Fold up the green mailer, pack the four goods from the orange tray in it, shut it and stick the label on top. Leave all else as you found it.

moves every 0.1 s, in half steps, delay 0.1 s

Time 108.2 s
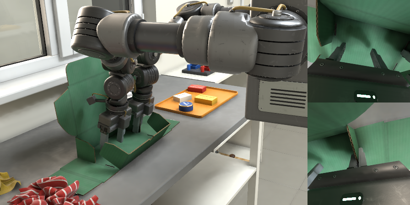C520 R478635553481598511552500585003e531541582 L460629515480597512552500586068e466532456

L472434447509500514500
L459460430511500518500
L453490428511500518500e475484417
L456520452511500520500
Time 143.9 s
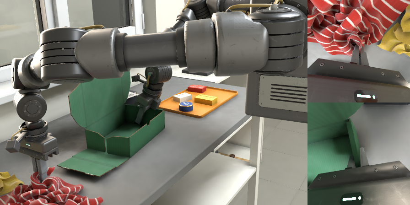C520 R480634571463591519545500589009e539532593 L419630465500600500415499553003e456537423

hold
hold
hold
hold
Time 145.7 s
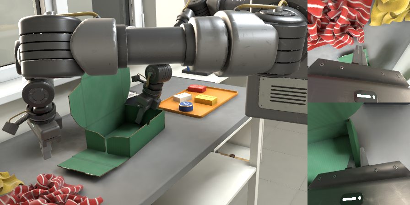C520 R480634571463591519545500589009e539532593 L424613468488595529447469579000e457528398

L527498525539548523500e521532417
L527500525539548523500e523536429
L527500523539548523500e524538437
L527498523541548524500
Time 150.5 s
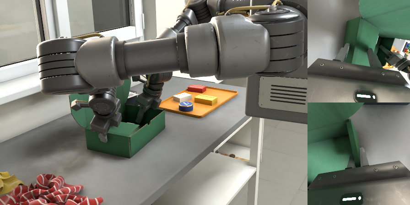C520 R480634572463591519545500589009e540533594 L458620519492580560540447575055e456541418

L498516500463500519485
L498516500463500519500
L498516500463500517500e522468597
L496518498463500517500e530470595
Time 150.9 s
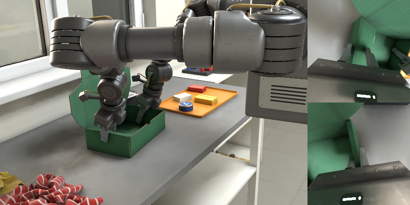C520 R480634572463591519545500589009e540533594 L458623518481590538545473585041e458533435

L494522496465500515491
L490528494469500513494
L490536496478500505497
L486544495486500497500
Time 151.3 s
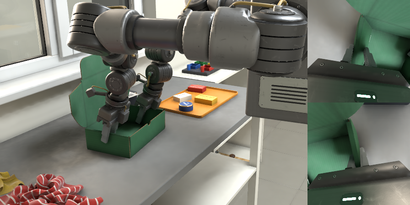C520 R480634572463591519545500589009e540533594 L457626518472594518547497588035e464529453

L484542495492500492497
L486538493496500492500
L490528494496500494500
hold
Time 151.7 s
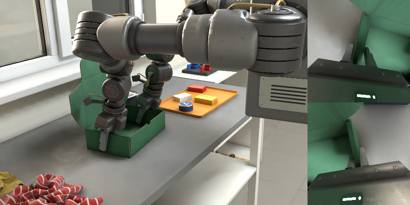C520 R480634571463591519545500589009e540533594 L456633518477596514547499588034e466534456

hold
L490514490
hold
hold
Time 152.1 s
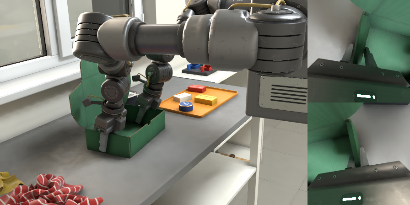C520 R480634572463591519545500589009e540533594 L456633518478597514547498588034e466535456

hold
L490512490496498502466
L490512488
L488512488
L489510486
L489508486
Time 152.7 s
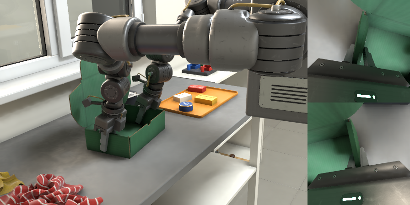C520 R480634571463591519545500589009e540533593 L456633517478597514546498589026e465535456

L488506488
L490506490
L492504494
hold
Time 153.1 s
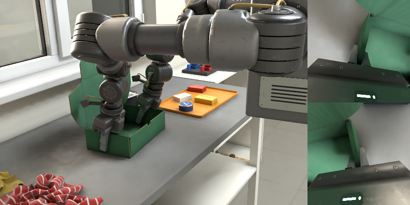C520 R480634571463591519545500589009e540533594 L455633516477597513546499589009e465535454

hold
hold
L486504505506500512505
L478504511511500522500
L473506513515500527505
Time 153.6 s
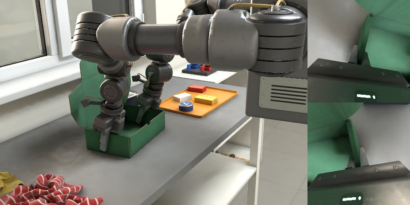C520 R480634571463591519546500589009e540533594 L454633516475596513546500589009e465534455

L474510511511498522500
L480516507507498514500
L484522505
L486526503502498504505
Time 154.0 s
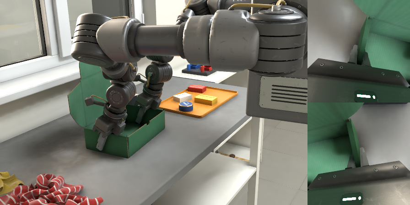C520 R480634572463591520547500588009e539533593 L451633518462590521547500588010e465536454

L486530503
hold
L486528503
L486528503502498504500
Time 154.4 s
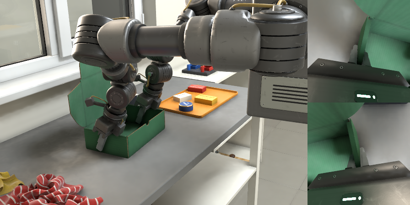C520 R480634572463591520547500588009e539533593 L451633518462590521547500588010e465536455

hold
hold
R486508493 L488516502
R479502483504496508500 L490506498
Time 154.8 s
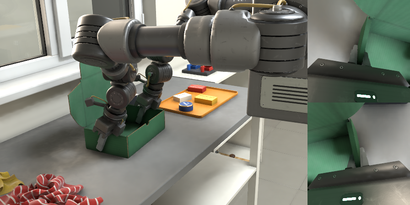C520 R480634572463591520547500588009e539533593 L451633518462590521547500588009e465536455

R471500469504496508500 L486502487
R468500457e473502469 L485500477
R470500449 L485500471
R472500451 L487500473502498502500e489494478
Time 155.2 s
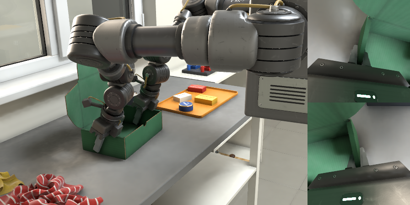C520 R477634569463590520546499589009e536533590 L449633515461590520546501589009e463535451

R477502465 L487502477e491494480
R487500479500498504517 L491500482502498500516e493492482
R496486488498500498500 L498486488498498496500
R504464490496500494500 L504466492496500492500
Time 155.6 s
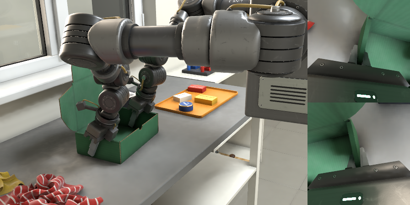C520 R473633563462590520545499589009e533533585 L446633508461590520545500589009e461534446

R516434489492500488500 L516438491493500486500
R530414489489500482539 L525418483491500482496
R542410510489500480500 L523408467489500480500
R553420534491502480500 L512414448489500480500
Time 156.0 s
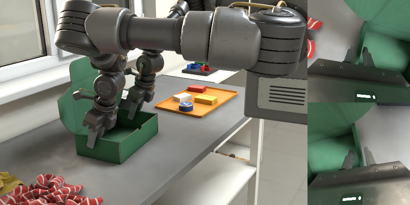C520 R476622560470594515545500589040e534524586 L448622506469594516546500589026e461525443

R560448562493502484500e556452552 L493434426493498486500
R561472582494502490500e568472563 L477454411496500492500
R565488594496502494500e576486567 L471466407496500494500
R564494596498502496500e580490563 L473470413
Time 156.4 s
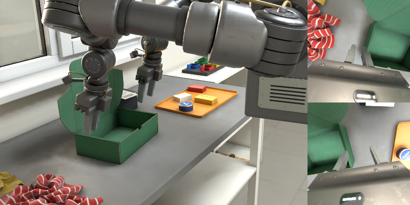C520 R488610572480597510546500589065e545514597 L448607492478597511545500589021e459514430

R564496596500502498500 L481476431498500496500
R565498594 L486482449
R565500594500502500500 L491490474
R565502594 L496498490
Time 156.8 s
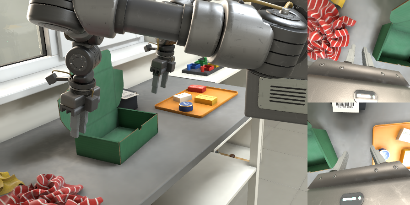C520 R501609591482598510547500588065e562513609 L443602477481598510545500589021e458510415

R565504594
R564504596500502500500e589522537
R565502594e585522531
R565500592
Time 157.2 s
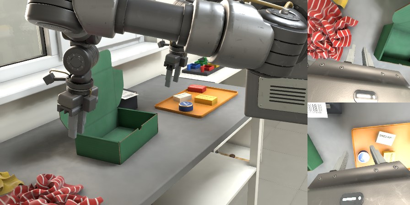C520 R514609611482598510548500588065e581516618 L443602476481598510545500589021e458510413

R565500592502502498500
R565502592e570524515
R563504592500502500500 L500500500
R563508590
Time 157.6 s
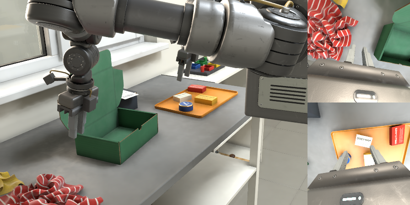C520 R527609630482598510549500587065e597519623 L443602476481598510545500589021e458510413

R555510582
R549514572
R546518566
R544520564
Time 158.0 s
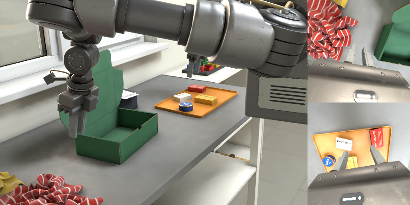C520 R539611648482598510550500587065e607523624 L443602476481598510545500589021e458510413

R538520555
R530516543
R517508523
R506502508
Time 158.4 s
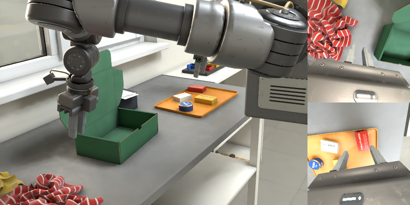C520 R547615659482598510549500587065e610526624 L443602476481598510545500589021e458510413

hold
hold
hold
hold
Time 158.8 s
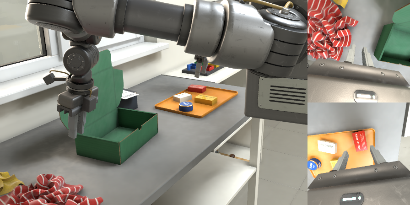C520 R548616660482598510550500587065e610526624 L443602476481598510545500589021e458510413

hold
R502496496 L502498498
hold
hold
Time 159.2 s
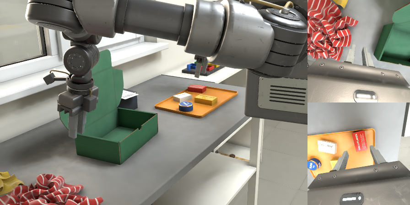C520 R548616660482598510550500587065e610526624 L443602476481598510545500589021e458510413

R502500498
hold
hold
R502524504500500500497
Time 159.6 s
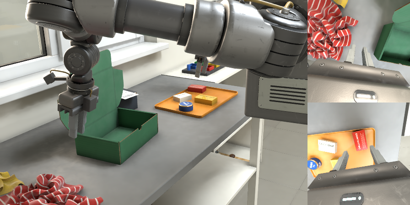C520 R548615660482598510550500587065e611526624 L443602476481598510545500589021e458510413

R502550508
R502562510
R502558508500500500497
R502550504
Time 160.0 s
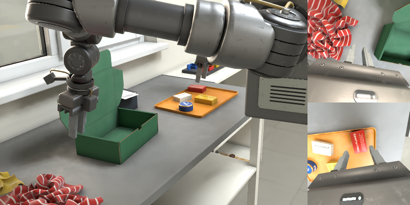C520 R549623661482598510550500587062e608530624 L443602476481598510545500589021e458510413

R500540500
R500530500
R500524498
R500516500
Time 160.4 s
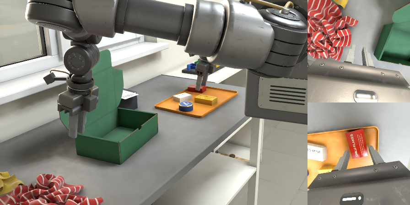C520 R549632662482598510550500587059e606534624 L443602476481598510545500589021e458510413

hold
hold
R500498498502500500497
hold
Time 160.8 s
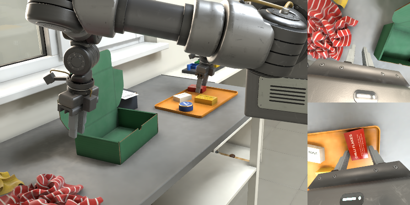C520 R549634662482598510550500587059e605535624 L443602476481598510545500589021e458510413

hold
R500500500498500500497
hold
R500500500500500500497
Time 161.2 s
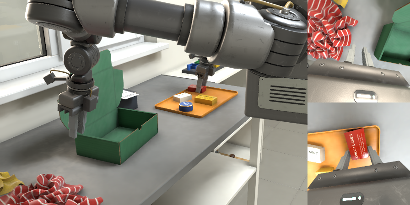C520 R549634662482598511550500587053e606535624 L443602476481598510545500589021e458510413

hold
R500498500500500500497
hold
R500500500500500500497
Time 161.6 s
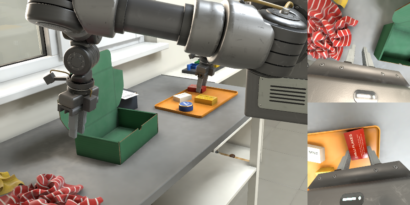C520 R549634662482598510550500587048e605535624 L443602476481598510545500589021e458510413

hold
R500500500500500500497
R500500500500500500497
R500500500500500500497
hold
R502500498500500500497
hold
R500498500
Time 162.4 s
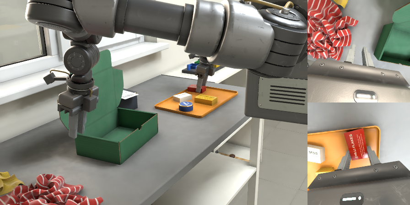C520 R549634662482598510550500587047e606535624 L443602476481598510545500589021e458510413

R500482500
R498452500
R498422496
R494402490
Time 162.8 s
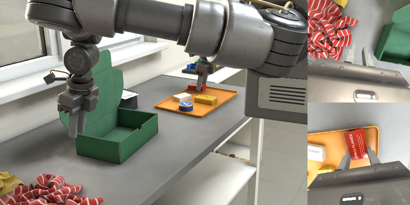C520 R549630662482598510550500587047e607533624 L443602476481598510545500589021e458510413

R483406473
R464424449
R447452428
R437476416500498500500
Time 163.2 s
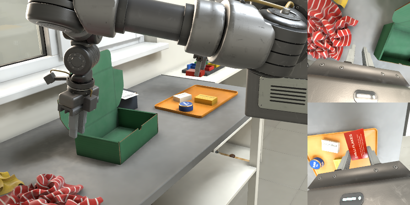C520 R545612656482598511550500587047e610526624 L443602476481598510545500589021e458510413

R435492410
R435498408
R435500410
R435500410e434490490
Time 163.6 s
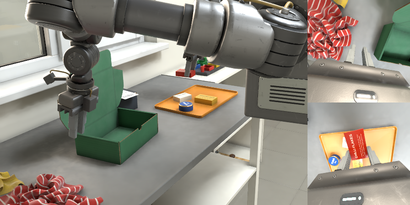C520 R532609638482598511549499587047e602524624 L443602476481598510545500589021e458510413

R433498407500498500500e426484485
R433496407
R433496409
R435500410498498500500
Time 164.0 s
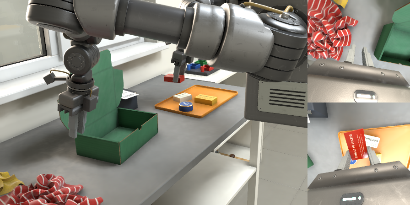C520 R519609619482598511548499587047e588521621 L443601476481598510545500589021e459510413

R437500410
R435498408
R435498408
R435498408500498500500e414492453
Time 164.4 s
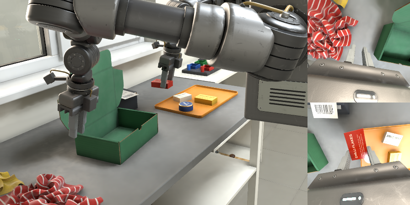C520 R505609601482598510548500588047e571521615 L443602476481598510545500589021e459511413

R437498408e414492447
R437498410500498502500e418496443
R439500410
R441502408
